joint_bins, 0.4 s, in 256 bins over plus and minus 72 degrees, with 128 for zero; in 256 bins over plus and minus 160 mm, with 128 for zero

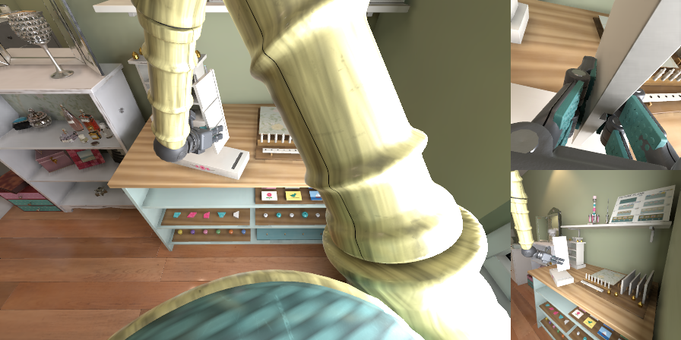R joints 141 -10 20 118 -101 -64 152, 743 -159 164, 61 -67 -41, -73 -69 4, 12. Torso joints 516. Base. Camera 123 -33 615, 63 -29 -73, -42 -91 0

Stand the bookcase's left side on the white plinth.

119 131 138 115 120 125 137 0 129 128 128 128
